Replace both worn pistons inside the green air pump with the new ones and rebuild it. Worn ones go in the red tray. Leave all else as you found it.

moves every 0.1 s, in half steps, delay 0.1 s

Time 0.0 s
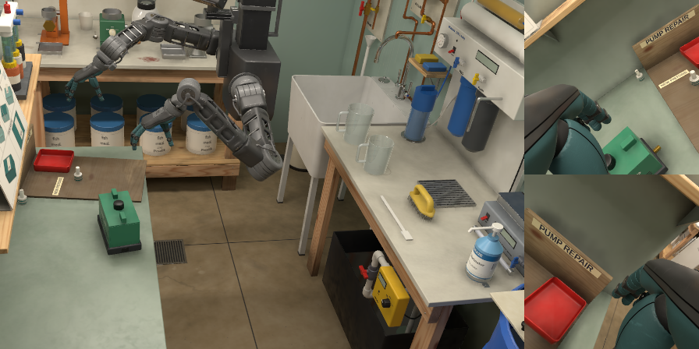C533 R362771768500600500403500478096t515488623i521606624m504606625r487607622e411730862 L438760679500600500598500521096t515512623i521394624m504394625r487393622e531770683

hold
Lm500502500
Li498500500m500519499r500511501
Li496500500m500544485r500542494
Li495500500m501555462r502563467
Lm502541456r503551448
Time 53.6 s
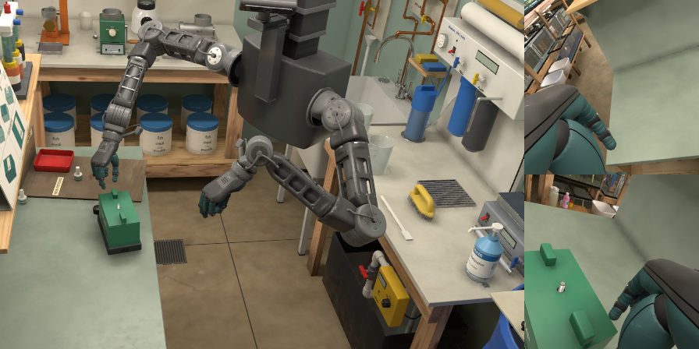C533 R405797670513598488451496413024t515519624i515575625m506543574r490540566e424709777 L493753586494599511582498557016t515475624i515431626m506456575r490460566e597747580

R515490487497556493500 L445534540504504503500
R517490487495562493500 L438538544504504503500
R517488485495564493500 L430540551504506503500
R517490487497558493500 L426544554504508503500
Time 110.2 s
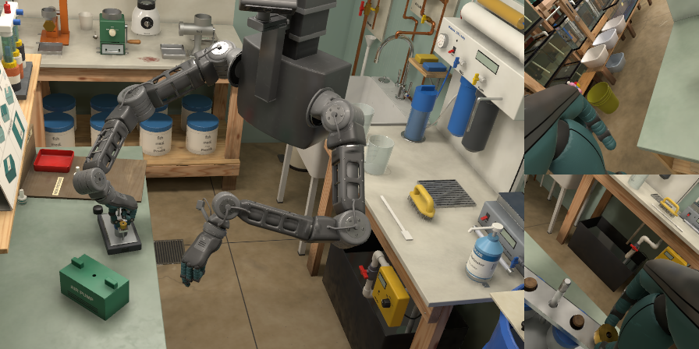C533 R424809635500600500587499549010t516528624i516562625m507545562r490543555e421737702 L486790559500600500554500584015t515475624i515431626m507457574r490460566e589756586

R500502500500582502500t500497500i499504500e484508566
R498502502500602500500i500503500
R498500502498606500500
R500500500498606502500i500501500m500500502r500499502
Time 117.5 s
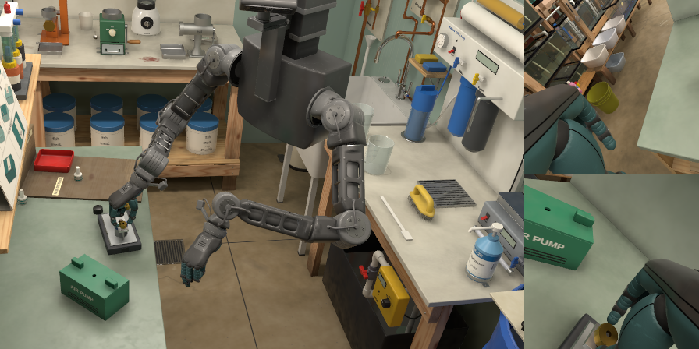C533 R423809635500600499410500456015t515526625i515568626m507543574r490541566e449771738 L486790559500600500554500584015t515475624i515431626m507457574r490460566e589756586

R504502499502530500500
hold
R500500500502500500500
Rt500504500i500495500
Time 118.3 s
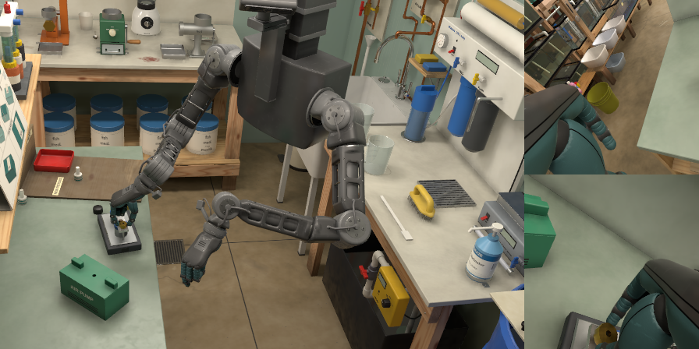C533 R423809635500600500401500486011t515529625i515566626m507544574r490541566e454775730 L486790559500600500554500584015t515475624i515431626m507457574r490460566e589756586

R500502500500462498500t501512496i502485495m500500497r500500497
R500502500500422498500t501514496i502484495
R500500500500400500500m500500497r500500497e434450580
R502500500500396500500m500500497r500500497
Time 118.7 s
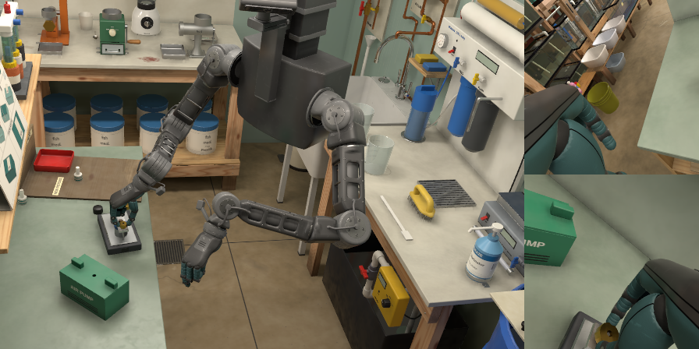C533 R423809635500600500409500458008t516530624i515564625m507544572r490541563e450772737 L486790559500600500554500584015t515475624i515431626m507457574r490460566e589756586

R502500500500396498500m500500497
R502500500500396498500m500500497r500500497
R502500500498400498500
R502500498499404496500m500500497r500501497e439434498
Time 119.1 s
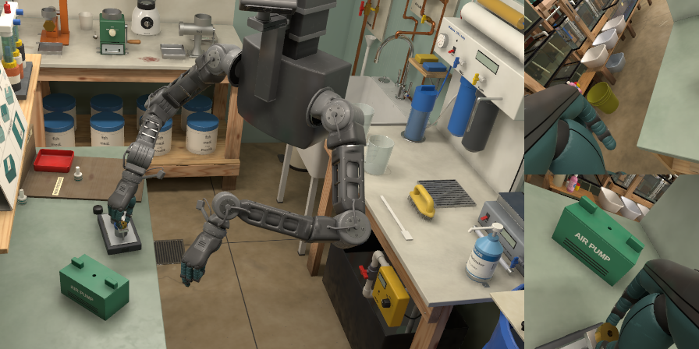C533 R423809635499600501464501407008t515531624i515564625m507544568r490541560e434758749 L486790559500600500554500584015t515475624i515431626m507457574r490460566e589756586

R502500498501408496500e437430477
R500500500500412498500i502486496m500500497r500501498e442434464
R500502500498412498500
R500502500500408498500m500501498r500501499
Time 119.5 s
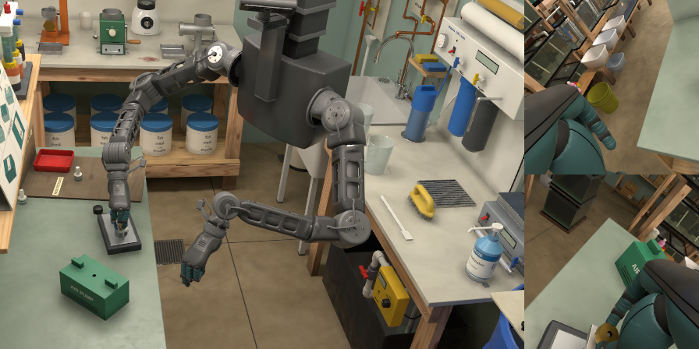C533 R423809635499600501532501405008t516530624i515563625m507544565r490542557e422744745 L486790559500600500554500584015t515475624i515431626m507457574r490460566e589756586

R502502500500402498500
R502502500500398498500e494502411
R502500500502396498500
R502500500502394498500
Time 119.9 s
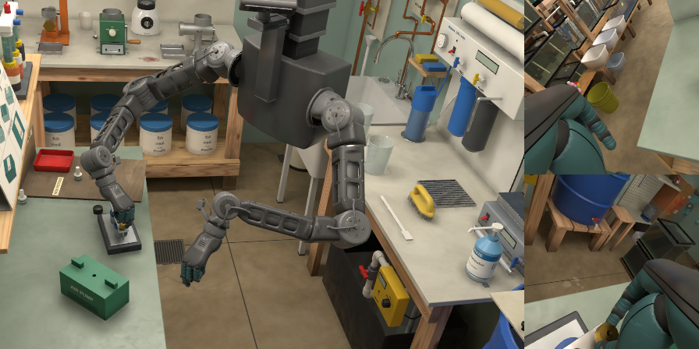C533 R423809635500600499586500448009t516530624i515564625m507545563r490543556e419743730 L486790559500600500554500584015t515475624i515431626m507457574r490460566e589756586

R502502500502394498500
R502502500502394500500
R502500500502402500500
R502500500502438500500
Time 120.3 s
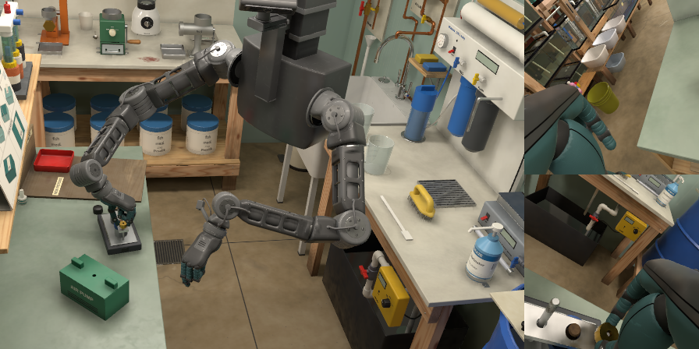C533 R423809635500600499597500523009t516531624i515564625m507545563r490543556e421742709 L486790559500600500554500584015t515475624i515431626m507457574r490460566e589756586

R502500500502476500500
hold
hold
hold
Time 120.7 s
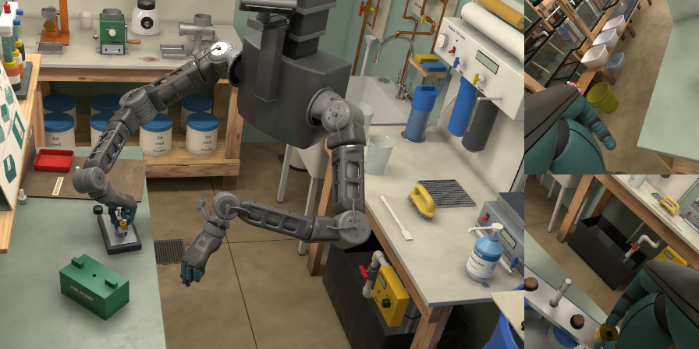C533 R423809635500600500587500549009t516530624i515564625m507545563r490543556e423741703 L486790559500600500554500584015t515475624i515431626m507457574r490460566e589756586

Rt498513496
R504502501
hold
hold
Rt499510497i502490497
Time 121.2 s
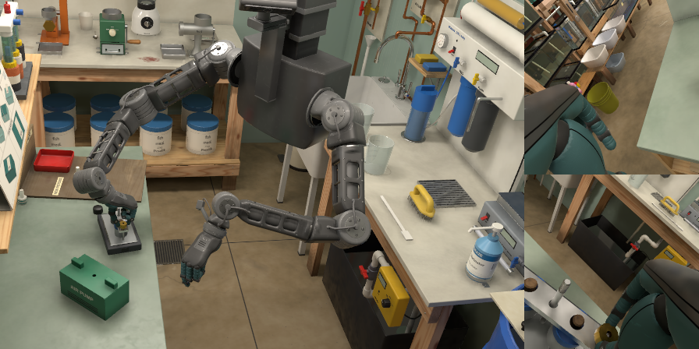C533 R423809635500600500587500549009t516530624i515563625m507545563r490543556e423741703 L486790559500600500554500584015t515475624i515431626m507457574r490460566e589756586

R502500500500510500500t500503499i501497499
R502502500500546500500t500499500i500501500e491502533
R502502500500582500500t500497500i499503500
R500500500500600500500i499504500
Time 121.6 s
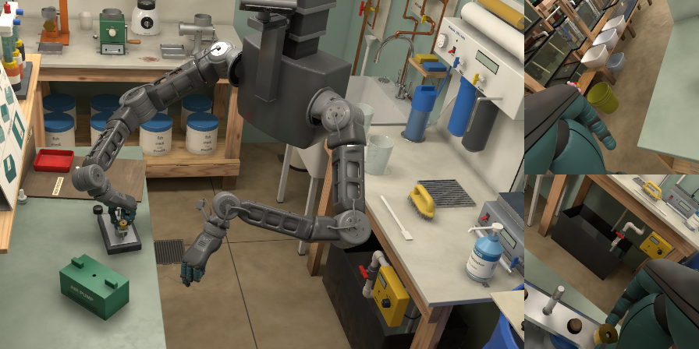C533 R424809635500600500596500528012t515527624i516564625m507545563r490543556e422741706 L486790559500600500554500584015t515475624i515431626m507457574r490460566e589756586

R502502500500604500500
R500500500498606502500e493506605
R498498502498606502500
R500498502498602500500
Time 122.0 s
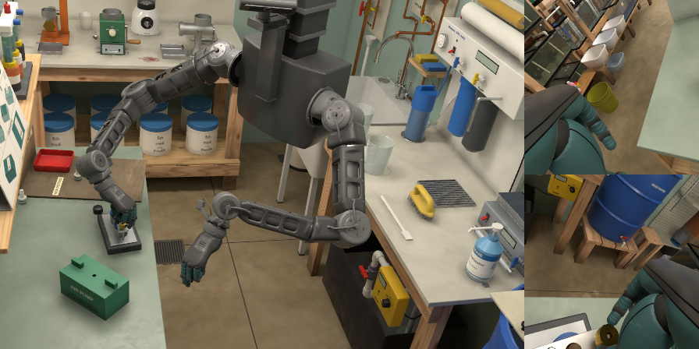C533 R424809635499600501588501453015t516526624i515567625m507545563r490543556e420744725 L486790559500600500554500584015t515475624i515431626m507457574r490460566e589756586

R500500500498598500500m500499503r500499503
R502500498498592500500m500499507r500499505
R502498498498588500500t499500500m499498507r500499505e526522554
R502498498498588502500m499500507r500499505e552560543
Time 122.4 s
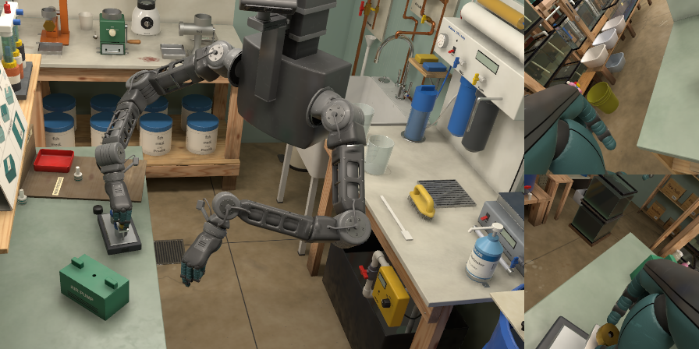C533 R424809635500600501536501407015t516526624i515567625m507544568r490542560e420742742 L486790559500600500554500584015t515475624i515431626m507457574r490460566e589756586

R502500498500590502500r500499505e569578531
R500500500500592500500m500500502
R498500500500598500500m500500502
R498500502500604502500
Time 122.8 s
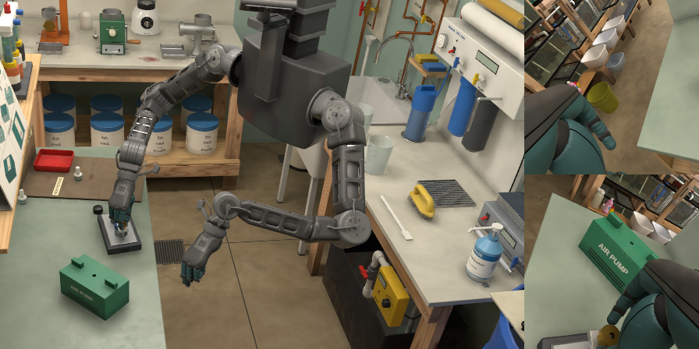C533 R424809635501600500471500404015t515526624i515568625m506543573r490540565e432756749 L486790559500600500554500584015t515475624i515431626m507457574r490460566e589756586

R500502500500606502500
R500502500502606502500
R500500500502606500500
R502500500502598500500
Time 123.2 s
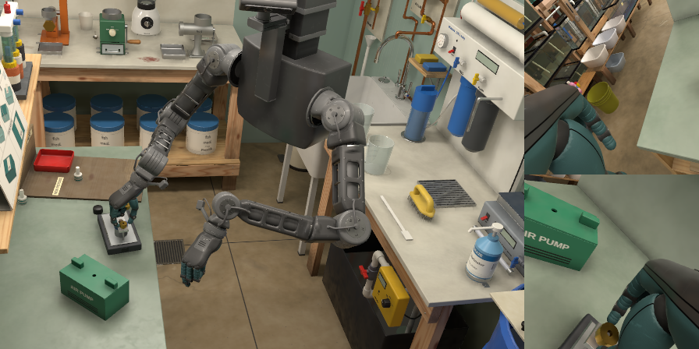C533 R423809635500600499412500452015t515526624i515568625m506543574r490540566e447770741 L486790559500600500554500584015t515475624i515431626m507457574r490460566e589756586

R502500500502560500500
hold
R502502502504502501500
hold
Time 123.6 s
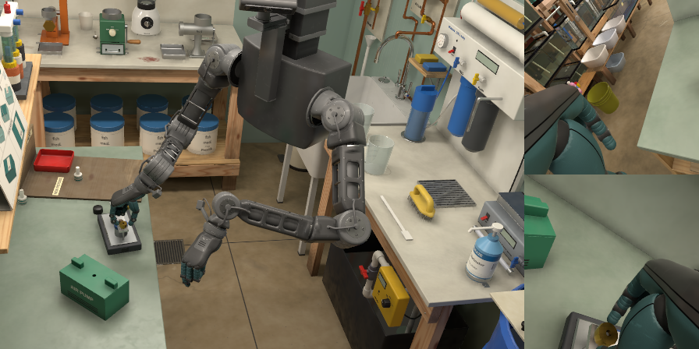C533 R423809635500600499401500487015t515526624i515568625m506543574r490540566e456776730 L486790559500600500554500584015t515475624i515431626m507457574r490460566e589756586

hold
R500500500500500500500i500499500
hold
R500502500t500504500
R500502500500498500500i500499500
R500502500500496500500t500504500
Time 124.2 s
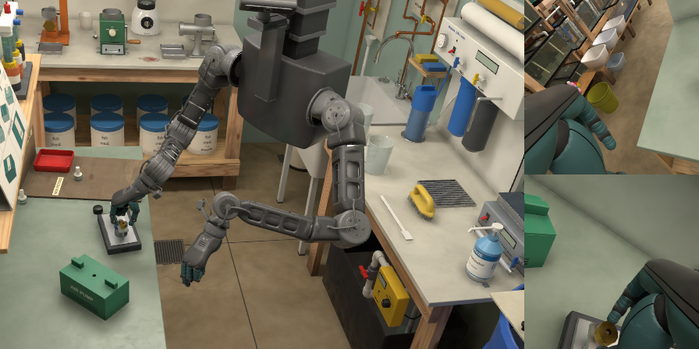C533 R424809635500600500401500487014t515526624i515569626m506543574r490540566e456776729 L486790559500600500554500584015t515475624i515431626m507457574r490460566e589756586

R500502500500496500500t500504500
R500500500500470500500
R500500500500430498500t501503499i501493499
R500500502500404498500t501508497i502488497m500500497r500500497e434456580
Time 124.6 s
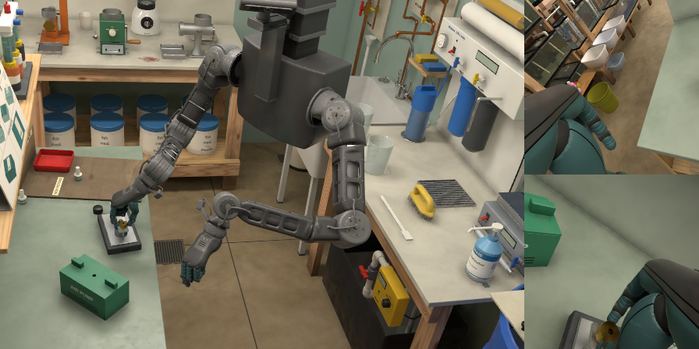C533 R424809635500600500402500482010t515530624i515569626m506543574r490540566e455775732 L486790559500600500554500584015t515475624i515431626m507457574r490460566e589756586

R500500500500396500500t501512496i502485496
R500498498500394500500m500500497r500500497
R502498498498394498500m500500497r500500497
R500498500499398496500m500500497
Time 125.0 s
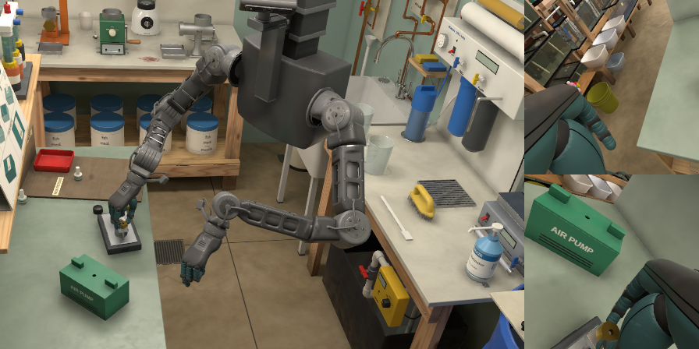C533 R424809635499600501444500417007t515532623i515565625m506543571r490541563e440764747 L486790559500600500554500584015t515475624i515431626m507457574r490460566e589756586

R502498498498404498500t501512497m500500497r500500497
R503498496498408498500m500500497r500501497e434430482
R502500498500410498500e434426464
R500500500500410498500t502514496m500500497r500501498
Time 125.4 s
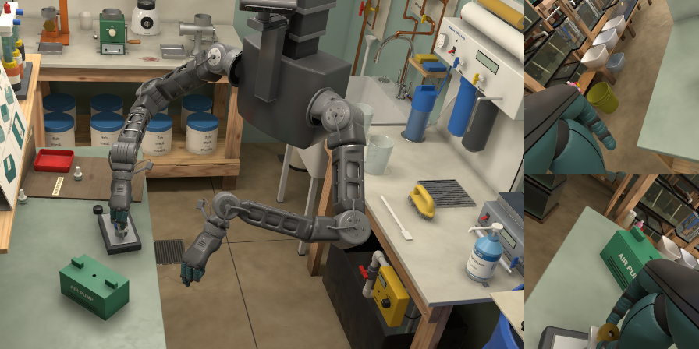C533 R424809635499600500513500401008t514531624i515564625m506543567r490541559e426749747 L486790559500600500554500584015t515475624i515431626m507457574r490460566e589756586

R500500500500406498500
R502500498501400496500t500513496m500501497r500501498e489500424
R502500498500398498500
R502500498502396498500
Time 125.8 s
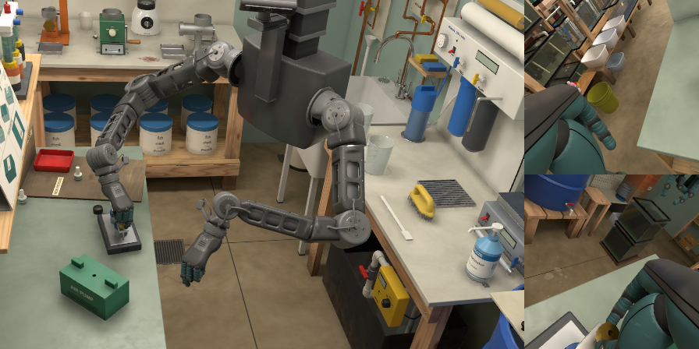C533 R423809635499600500573500432008t516531624i515564625m506544564r490542557e420744735 L486790559500600500554500584015t515475624i515431626m507457574r490460566e589756586

R504500499502394498500
R504500499502392498500
R504500499502392498500
R504500499502398500500
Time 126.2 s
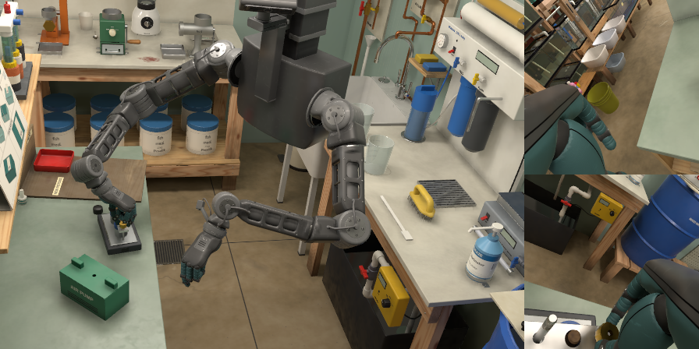C533 R423809635500600499600500502008t516531624i515564625m506544563r490543556e421743715 L486790559500600500554500584015t515475624i515431626m507457574r490460566e589756586

R504500501502434500500
R504500501502472500500
hold
Rt498513496m500501500r500501500
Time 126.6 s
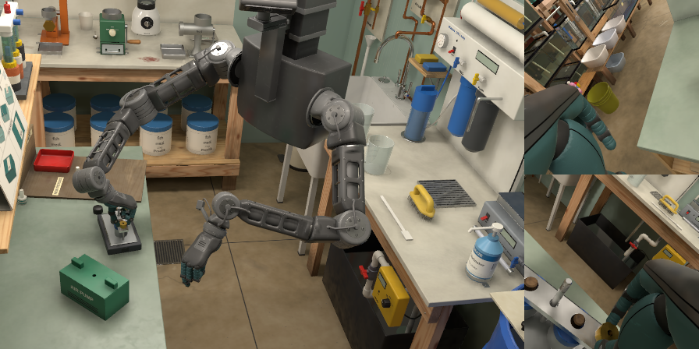C533 R423809635500600499587501549008t517531624i515564625m506544563r490543556e423741703 L486790559500600500554500584015t515475624i515431626m507457574r490460566e589756586

Rt498510497i501491498
R504500501502502500500t499504499i500497499m500500499r499500500
R504500501502508500500t501499500i500501500m500499500r500499500
R504500499502542500500t501497500i500503500e492502529
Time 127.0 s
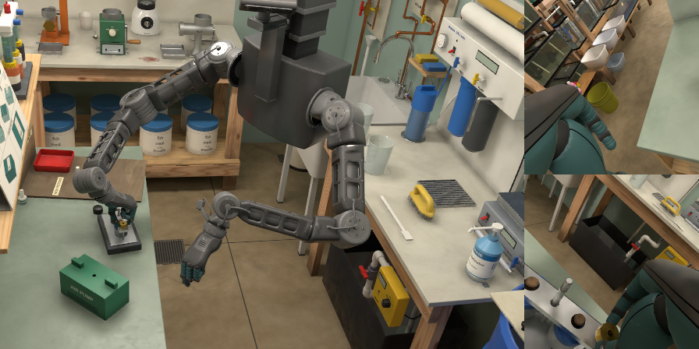C533 R423809635500600499587501549009t516531624i515564625m507545563r490543556e423741703 L486790559500600500554500584015t515475624i515431626m507457574r490460566e589756586

R502500500500580500500
R502502502500600500500i500501500
R502502502500606500500
R502500500498606500500t500501500
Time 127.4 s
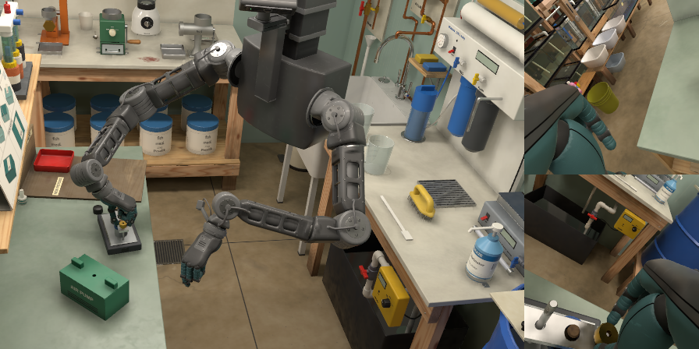C533 R423809635499600500600501502013t517527624i515567625m507544563r490542556e421743714 L486790559500600500554500584015t515475624i515431626m507457574r490460566e589756586

R500500502498604500500e497500602
R500500502500604500500
R500500500500602500500
R502500498498598500500t500499500m500500501r500500501e512500572
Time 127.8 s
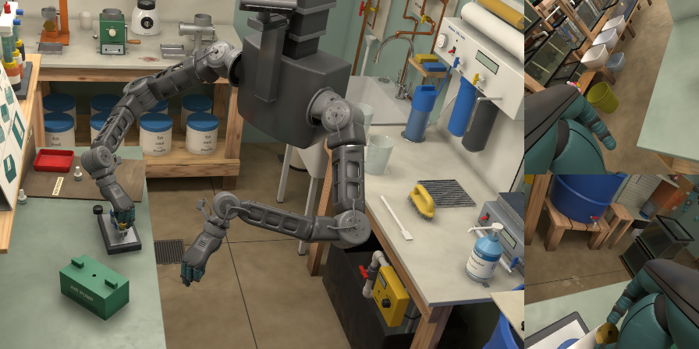C533 R423809635500600501573501431013t517528624i515567625m507544563r490542556e420744735 L486790559500600500554500584015t515475624i515431626m507457574r490460566e589756586

R504498499498592502500m500500503r500499503e533528560
R504498499498590502500t499499500m500500506r500499505e558562547
R504500499498594502500t499499500i500501500m500500506r500499505e573578531
R500502502500598502500m500500503r500499505
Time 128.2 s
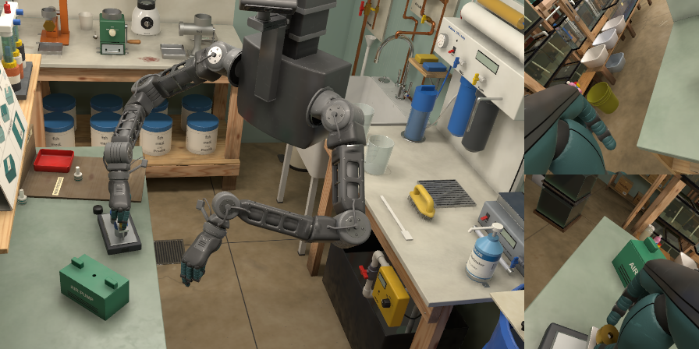C533 R424809634500600500512500401013t517527624i515567625m507544566r490541559e426750747 L486790559500600500554500584015t515475624i515431626m507457574r490460566e589756586

R498500502500602502500t499499500m500500502r500499505
R498500500500604502500m500500502
R500500500500606502500m500501503
R500500500502608502500m500500502r500500501
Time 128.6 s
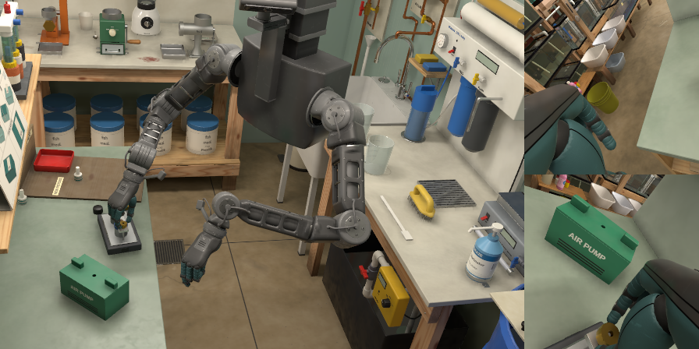C533 R424809635500600500442500419015t515526624i515568625m507544570r490540565e441764747 L486790559500600500554500584015t515475624i515431626m507457574r490460566e589756586

R500500500502608500500m500500502
R502502500502590500500m500500502
R502500500502550502500
Rm499500502
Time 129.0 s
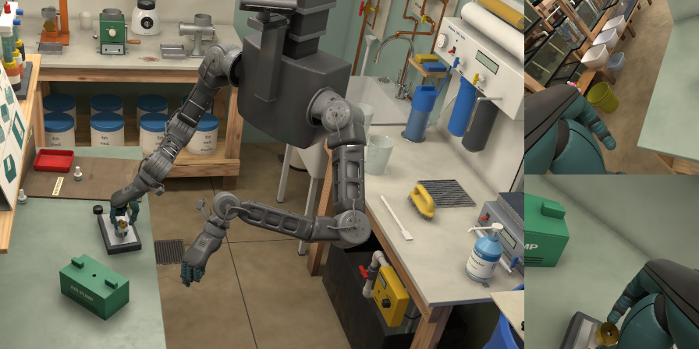C533 R424809635501600499402500480015t515526624i515568625m507544572r490540566e457776731 L486790559500600500554500584015t515475624i515431626m507457574r490460566e589756586

hold
Rm500500501
Rt500505500i500496500
R500502500502498498500
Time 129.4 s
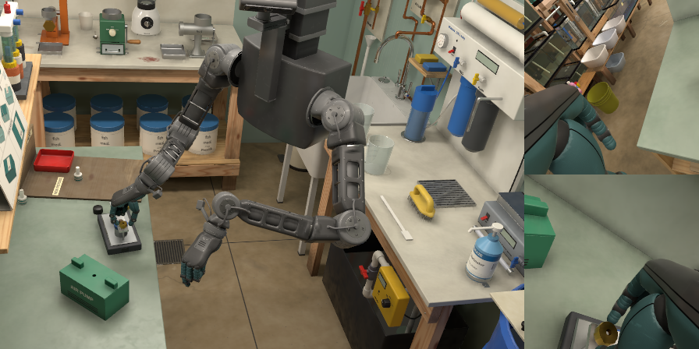C533 R424809635499600499401499487015t515526624i515568625m506544574r490540566e458776729 L486790559500600500554500584015t515475624i515431626m507457574r490460566e589756586

R500502500500496498500t500505500i500501500
R502502500500496500500t500501500i500498500
R502502500500480500500t500505498i501493498m500500499r500500499
R500502500500442500500t501510497i502487497m500500497r500500497e460480553
